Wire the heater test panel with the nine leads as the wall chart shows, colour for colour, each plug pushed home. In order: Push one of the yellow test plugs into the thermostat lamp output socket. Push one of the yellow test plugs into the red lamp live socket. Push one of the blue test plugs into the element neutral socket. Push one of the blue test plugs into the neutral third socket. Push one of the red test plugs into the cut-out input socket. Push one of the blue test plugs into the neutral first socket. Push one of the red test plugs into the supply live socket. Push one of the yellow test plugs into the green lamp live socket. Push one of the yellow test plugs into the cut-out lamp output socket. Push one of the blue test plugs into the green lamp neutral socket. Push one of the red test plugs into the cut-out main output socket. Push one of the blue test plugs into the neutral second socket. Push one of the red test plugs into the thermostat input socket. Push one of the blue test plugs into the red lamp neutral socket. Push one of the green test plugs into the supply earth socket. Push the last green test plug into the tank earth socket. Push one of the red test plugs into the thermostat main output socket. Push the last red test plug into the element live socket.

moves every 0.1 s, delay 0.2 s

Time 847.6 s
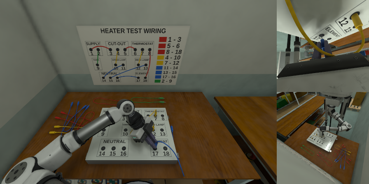C540 R520636315557576467550500586012e418607278 E500539

R500506500
R500507500
R500507500
R500507500
R500509500
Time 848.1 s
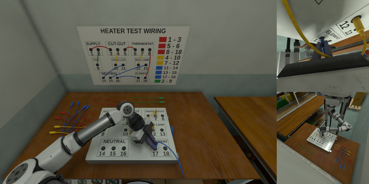C540 R520638316557575467550500586012e418608277 E500539

R500510500
R500510500
R500510500
R500512500
R500501500500500501500
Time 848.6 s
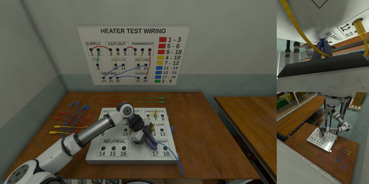C540 R520640316558574467550500586012e418609277 E500539

hold
R500500500501500502500
hold
hold
hold
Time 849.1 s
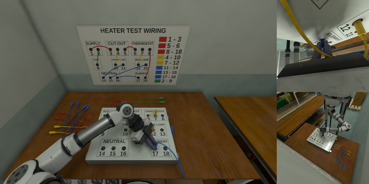C540 R520640315558574467550500587012e418609276 E500539

R500501500500500501517
hold
hold
hold
hold
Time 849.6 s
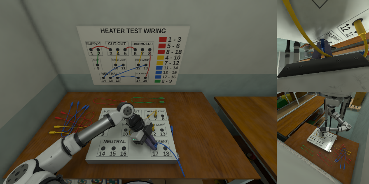C540 R520640316557575467550500587020e418608277 E500539

hold
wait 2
R493490504
R487479507500501501500
R485467508502503504500
R488461507504507507500
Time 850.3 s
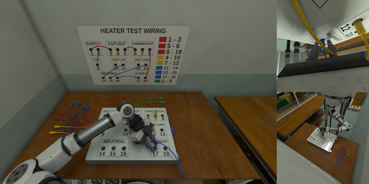C540 R519639316557575467550500587029e417608277 E500539

R492461505507512511500
R497464503510516514515e508456532
R504468501513519515500e515456537
R509470502514519515500
R514475503515518514500
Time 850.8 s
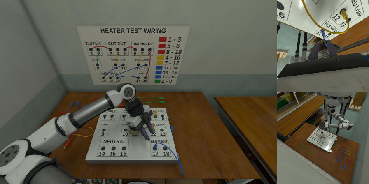C540 R513620319540586468563501578029e418589287 E500539

R519479504515518513500
R523483505516518511500
R525486506517519510500
R526488506518519509500
R527490506518518508500
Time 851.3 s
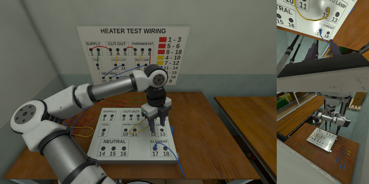C540 R521608321509599485585501553044e431567304 E500539

R528491506519518507500
R530493507520518506500e533478518
R532494507520518504500
R532496507519517503500
R526502505516514501500
